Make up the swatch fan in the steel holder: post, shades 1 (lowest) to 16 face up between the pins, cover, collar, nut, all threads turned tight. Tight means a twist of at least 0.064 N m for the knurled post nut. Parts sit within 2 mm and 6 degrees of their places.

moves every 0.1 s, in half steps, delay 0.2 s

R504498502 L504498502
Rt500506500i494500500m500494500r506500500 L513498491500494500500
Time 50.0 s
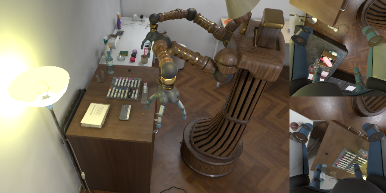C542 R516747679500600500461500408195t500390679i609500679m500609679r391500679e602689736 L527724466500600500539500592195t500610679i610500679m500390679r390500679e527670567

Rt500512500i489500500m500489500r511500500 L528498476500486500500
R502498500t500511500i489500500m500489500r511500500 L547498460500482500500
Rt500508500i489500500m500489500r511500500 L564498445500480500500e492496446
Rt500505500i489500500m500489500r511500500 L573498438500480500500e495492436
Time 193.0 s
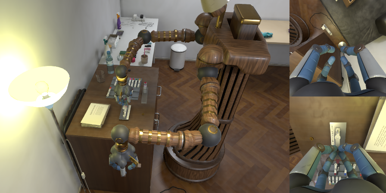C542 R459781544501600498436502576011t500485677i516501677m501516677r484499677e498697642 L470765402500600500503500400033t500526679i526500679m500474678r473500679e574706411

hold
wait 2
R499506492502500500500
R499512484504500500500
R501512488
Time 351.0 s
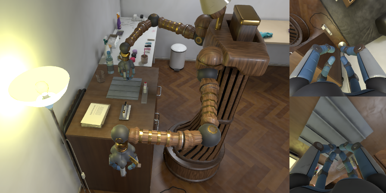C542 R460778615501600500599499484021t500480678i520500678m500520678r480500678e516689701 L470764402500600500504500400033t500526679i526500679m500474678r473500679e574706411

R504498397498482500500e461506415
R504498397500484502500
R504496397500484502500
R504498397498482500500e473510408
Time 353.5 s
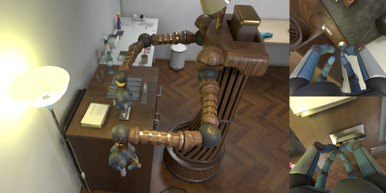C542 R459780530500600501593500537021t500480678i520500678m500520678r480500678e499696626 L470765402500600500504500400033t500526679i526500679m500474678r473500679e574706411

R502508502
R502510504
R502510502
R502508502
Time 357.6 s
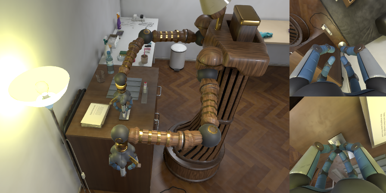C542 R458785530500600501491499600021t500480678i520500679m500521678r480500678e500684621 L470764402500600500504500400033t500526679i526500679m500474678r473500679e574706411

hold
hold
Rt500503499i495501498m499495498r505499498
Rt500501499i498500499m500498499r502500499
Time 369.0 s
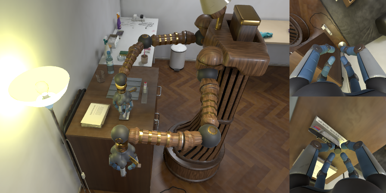C542 R458786530500600500490500401033t500473679i526500679m500526679r473500679e499698625 L470765402500600500504500400033t500526679i526500679m500474678r473500679e574707411

R502498502500408500500
R504496502500408500500
R504498502500410500500e501510492
R502500502500410500500e501506488
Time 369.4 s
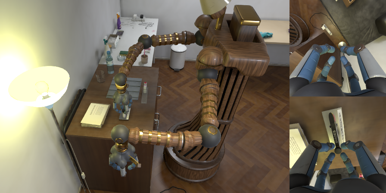C542 R458785530500600501557500418033t500473679i526500679m500526679r473500679e499698625 L470765402500600500504500400033t500526679i526500679m500474678r473500679e574707411

R502498502500408500500e501506488
R502498502500408500500
R502498502498408500500e502502494
R504500502500408500500
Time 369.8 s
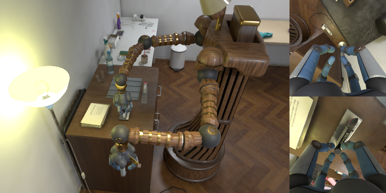C542 R458785530500600501597500474033t500473679i526500679m500526679r473500679e499699625 L470764402500600500504500400033t500526679i526500679m500474678r473500679e574707411

R502498502500408500500
R504500502500408498500e501508492
R502496502500410500500
R502496502498420500500
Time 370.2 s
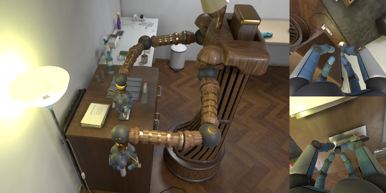C542 R458786530500600501590499543033t500473679i526500679m500526679r473500679e499700625 L470765402500600500504500400033t500526679i526500679m500474678r473500679e574706411

R502496502498454500500e502502494
hold
hold
hold
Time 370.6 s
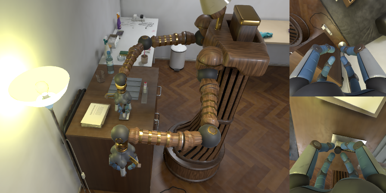C542 R458785530500600500561500579033t500473679i526500679m500526679r473500679e499700626 L470764402500600500504500400033t500526679i526500679m500474678r473500679e574707411

Rt500504500i496500500m500496500r504500500
Rt500509500i490500500m500490500r510500500
Rt500502499i496500498m500497498r503500498
Rt500501500i498500499m500498499r502500499
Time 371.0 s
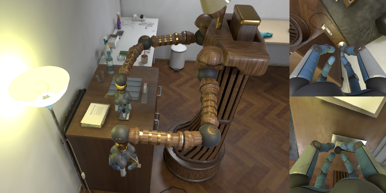C542 R458786530500600500561500579029t500476679i525500679m500525679r475500679e499700626 L470765402500600500504500400033t500526679i526500679m500474678r473500679e574707411

Rt500502499i497500499m500497499r503500499
Rt500506498i491500497m500491497r509500497
R502498502500504500500t500506497i490500496m500491496r509500496
R502498502500518500500
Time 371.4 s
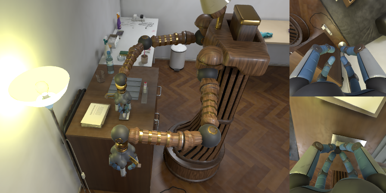C542 R458786530500600500561500579022t500479679i521500679m500521679r479500679e499700626 L470765402500600500504500400033t500526679i526500679m500474678r473500679e574706411

R502500502500538500500t500505498
R502500502500564500500e501504488
R504498502500584500500m499493497
R504496502500592502500e501500492
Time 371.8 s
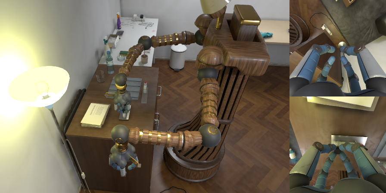C542 R458786530500600500577499564020t500480678i519500679m501519678r480500678e499701626 L470765402500600500504500400033t500526679i526500679m500474678r473500679e574706411

R502498502500592502500
R502498502500592500500e501500486
R502498502500592500500
R502496502500592500500e501498486
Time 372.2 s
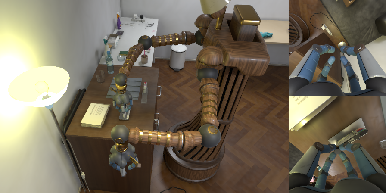C542 R458786530500600500600500500020t500480679i519500679m500519678r480500678e499700626 L470765402500600500504500400033t500526679i526500679m500474678r473500679e574706411

R502498502500592500500
R502498502500592500500
R504500504500592500500e501502492
R502496502500592502500
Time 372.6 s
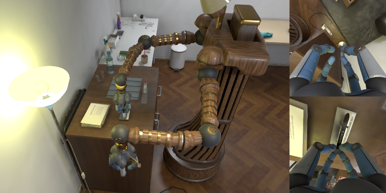C542 R458786530500600500576500435020t500480679i519500679m500519678r480500678e499699625 L470765402500600500504500400033t500526679i526500679m500474678r473500679e574706411

R502496502500590502500e501500490
R502498502500590500500
R502498502500592500500e501496486
R502498502500592500500
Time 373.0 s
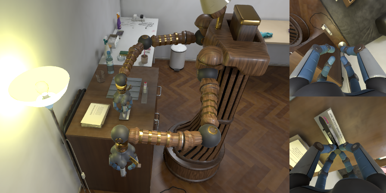C542 R458786530500600500516500401020t500480679i519500679m500519678r480500678e499699626 L470765402500600500504500400033t500526679i526500679m500474678r473500679e574706411

R502496502500592500500
R502496504500592500500e501502490
R504496504500592500500
R504498502500592500500r507498497e501496488
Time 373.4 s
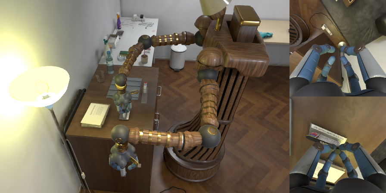C542 R458786530500600501448501414020t500480679i519500679m500519678r480500678e499699625 L470765402500600500504500400033t500526679i526500679m500474678r473500679e574707411

R504500502500592500500
R502496502500592502500
R502496502500592502500e501502490
R502498502500592500500e501494488
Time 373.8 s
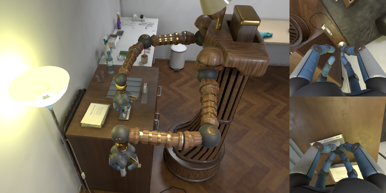C542 R458786530500600501403500477020t500480679i519500679m500519678r480499679e499698625 L470765402500600500504500400033t500526679i526500679m500474678r473500679e574707411

R502498502500592500500
R502496502500592502500
R502496502500590502500e501500492
R502498502500590500500
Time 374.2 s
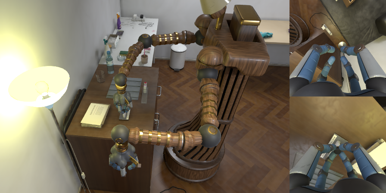C542 R458786530500600501408500538020t500480679i519500679m500519678r480499679e499697625 L470765402500600500504500400033t500526679i526500679m500474678r473500679e574707411

R504496502498592500500e501496490 Le492504503
R504498502500592502500
R502496502500592502500e501496490 Le492502501
R504498502500574500500
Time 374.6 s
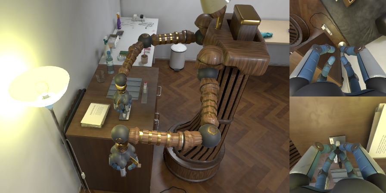C542 R458786530500600500454500589020t500480679i519500679m500519678r480499679e499696625 L470765402500600500504500400033t500526679i526500679m500474678r473500679e574707411

R502496504500538500500
Rm499493497r508500497
hold
hold
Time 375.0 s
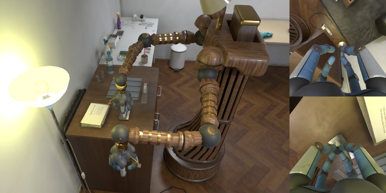C542 R458786530500600501496499600020t500480679i519500679m500519678r480499679e499695624 L470765402500600500504500400033t500526679i526500679m500474678r473500679e574707411

Rt500503499i496500498m500496498r504500498
R502496502500498500500t500501500i499500500m500499500r500500499
R502496500500484500500t500499500i501500500m500501500r499500500
R504496500500466500500t500498500i501500500m500502500r499500500
R504498502500440500500t500498499i502500499m500502499r498500499e501506490
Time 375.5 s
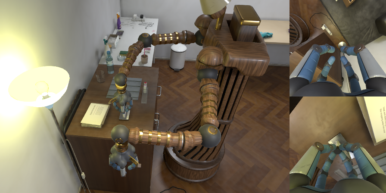C542 R458786530500600501495499600021t500479679i520500679m500520679r479499679e499695625 L470765402500600500504500400033t500526679i526500679m500474678r473500679e574707411

R502498504498418500500t500497499i502500499m500502499r497500499
R502498502498410500500t500496500i506500500m500505500r495500500e500508494
R504500502500408500500i505500500
R502496500500408500500e501506488
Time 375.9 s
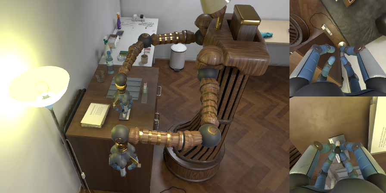C542 R458786530500600500453500588026t500477678i522500678m500522678r477499678e499696625 L470765402500600500504500400033t500526679i526500679m500474678r473500679e574706411

R502498502500408500500r499501500
R502498502500408500500m500501500e501504490
R502498502500408500500
R502496502500408500500
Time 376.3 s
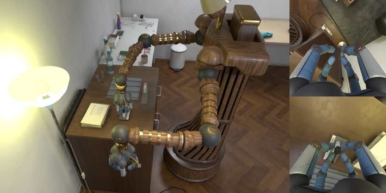C542 R458786530500600500404500528033t500474679i527500678m500526679r473500679e499697625 L470765402500600500504500400033t500526679i526500679m500474678r473500679e574706411

R502498502500408500500e501508490
R502498502500408500500
R502498502500410498500e501504490
R504500504500410498500
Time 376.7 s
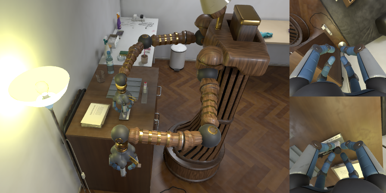C542 R458786530500600501405500467033t500474679i527500678m500527679r473500679e499697625 L470765402500600500504500400033t500526679i526500679m500474678r473500679e574706411

R502496502500408500500
R502496502500408500500e503504490
R502498502500408500500
R504500502500408500500e501504490
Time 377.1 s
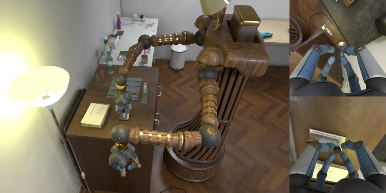C542 R458786530500600501449501414034t500474679i527500678m500527679r473500679e499699625 L470765402500600500504500400033t500526679i526500679m500474678r473500679e574707411

R504502502500408500500
R502496500500408500500e503506492
R502494502498408500500
R502500504498408500500e499504492
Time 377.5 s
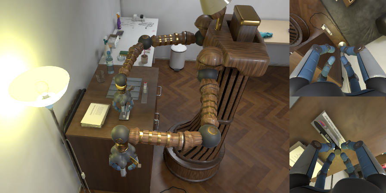C542 R458786530500600501517501401034t500474679i527500678m500527679r473500679e499699625 L470765402500600500504500400033t500526679i526500679m500474678r473500679e574707411

R502502504500408500500
R502496500500408500500e503504488
R502496500500408500500
R504498502500408500500
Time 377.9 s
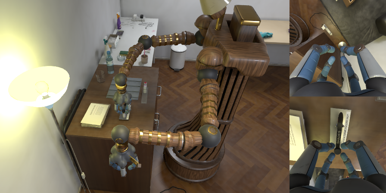C542 R458786530500600500577500436034t500474679i527500678m500527679r473500679e499700626 L470765402500600500504500400033t500526679i526500679m500474678r473500679e574707411

R504500504500408500500e502506494
R502498502498408500500
R502498502498408500500e502502494
R502496502500408500500
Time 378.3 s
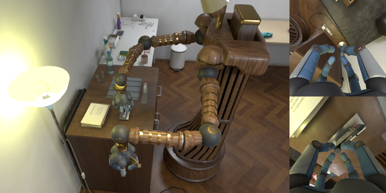C542 R458786530500600501599500511034t500474679i527500678m500527679r473500679e499701626 L470765402500600500504500400033t500526679i526500679m500474678r473500679e574706411

R502498504500408500500
R504500502500420500500e501508492
R502498502500456500500
hold
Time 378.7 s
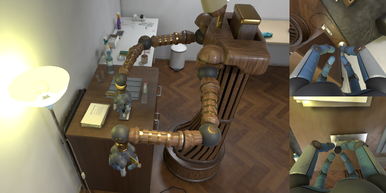C542 R458786530501600501569499572034t500474679i527500678m500527679r473500679e499701625 L470765402500600500504500400033t500526679i526500679m500474678r473500679e574706411

hold
hold
Rt500504500i497500500m500496500r504500500
Rt500510500i491500500m500491500r510500500
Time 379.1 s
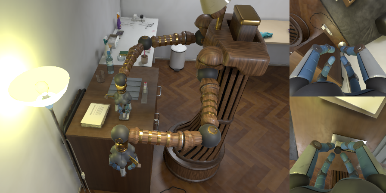C542 R458786530501600501560499580034t500474679i527500678m500527679r473500679e499701625 L470765402500600500504500400033t500526679i526500679m500474678r473500679e574706411

Rt500502499i498500499m500498499r503500499
Rt500505497i493500497m500492496r508500496
Rt500504497i494500497m500493496r506500496
hold
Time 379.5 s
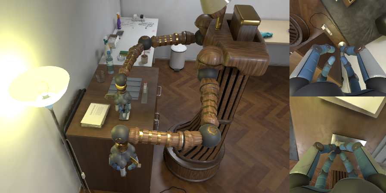C542 R458786530501600501560499580023t500479679i522500678m500522678r479500678e499701625 L470765402500600500504500400033t500526679i526500679m500474678r473500679e574706411

R502496502498504500500
R502498502500518500500
R502500502500538502500
R504500502500564502500e501498490
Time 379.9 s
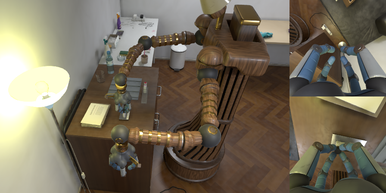C542 R458786530501600500563499578020t500480678i520500678m500520677r480500677e499701626 L470765402500600500504500400033t500526679i526500679m500474678r473500679e574706411

R502498502500584500500
R502498502500590500500e501502488
R502498502500592500500
R502496502500592502500e501498488
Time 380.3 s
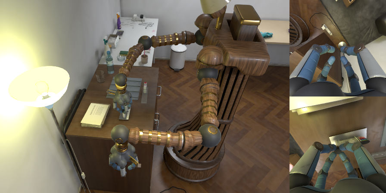C542 R458786530500600501593499536020t500480678i520500678m500520677r480500677e499700625 L470765402500600500504500400033t500526679i526500679m500474678r473500679e574706411

R502498502500592502500
R504498502500592500500e503500492
R504498502500592500500 Le494508502
R502498502500592500500e501502490
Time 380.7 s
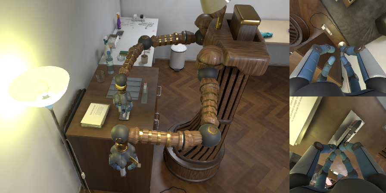C542 R458786530500600501594500467020t500480678i520500678m500520677r481500677e499700625 L470765402500600500504500400033t500526679i526500679m500474678r473500679e574706411

R502500502500592500500
R502496502500592500500e501498490
R504498502500592500500
R502496502500592502500e501498488
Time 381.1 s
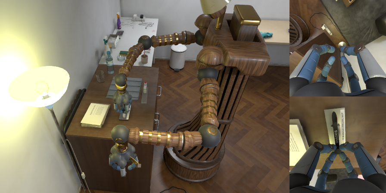C542 R458786530500600500550500413020t500480678i520500678m500520677r481500677e499700625 L470765402500600500504500400033t500526679i526500679m500474678r473500679e574707411

R502496502500592502500
R502498502500592500500e501504488
R502498502500592500500
R502496502500592500500e501500488
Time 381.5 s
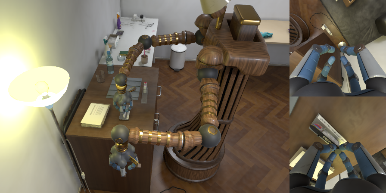C542 R458786530500600500482500402020t500480678i520500678m500520677r481500677e499699625 L470765402500600500504500400033t500526679i526500679m500474678r473500679e574707411

R504496502500592500500
R504496502500592500500i494501497m499495498r504499498e501496488
R502498502500592500500 Le494498502
R502496502500592502500
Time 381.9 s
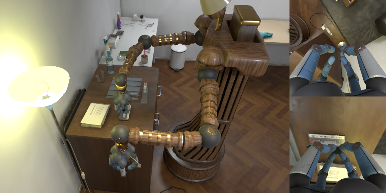C542 R458786530501600501417501444020t500480678i520500678m500520677r480500677e499698625 L470765402500600500504500400033t500526679i526500679m500474678r473500679e574707411

R502498502500592502500
R502498504500592500500
R502498504500592500500e502504494
R504498502500592502500
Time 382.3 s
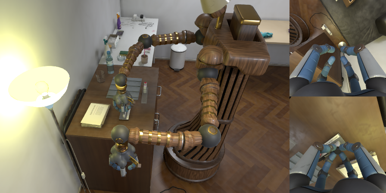C542 R458786530500600501400500503020t500480678i520500677m500520678r480500677e499697624 L470765402500600500504500400033t500526679i526500679m500474678r473500679e574707411

R504496502500592502500e501498492
R502496502498592500500
R502496502500592500500e501498490
R502498502500592500500
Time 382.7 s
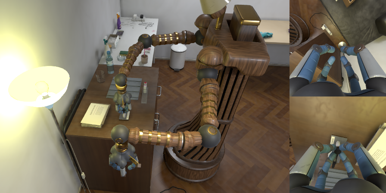C542 R458786530500600501426500567020t500480678i520500677m500520678r480500677e499697625 L470765402500600500504500400033t500526679i526500679m500474678r473500679e574707411

R502498502500592502500e501498490
R504498502500574502500
R504496502500536500500
Ri495499498
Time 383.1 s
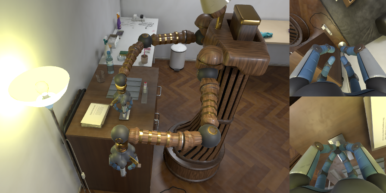C542 R458786530500600501486499599020t500480678i520500677m499520678r480500677e499696625 L470765402500600500504500400033t500526679i526500679m500474678r473500679e574707411

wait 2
R502496502t500502499i497500498m500497498r502500499
Rt500501500i500500499m500499500r501500500
R502494502500486500500t500499500i501500500m500501500r499500500
R502496502500466500500t500498500i502500500m500502500r498500500
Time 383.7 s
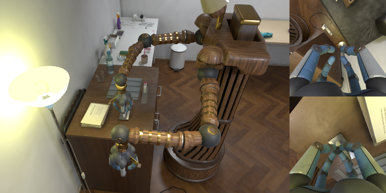C542 R458786530501600501494499600020t500480678i520500678m499520678r480500678e499696625 L470765402500600500504500400033t500526679i526500679m500474678r473500679e574707411

R502498502500440500500t500498500i502500500m500502500r498500500e501504492
R502498502498416500500t500497500i503500500m500503500r497500500
R504496502498406500500i502500500r498500500e500506494
R504498502500406500500t500498500i502500500m500503500r498500500
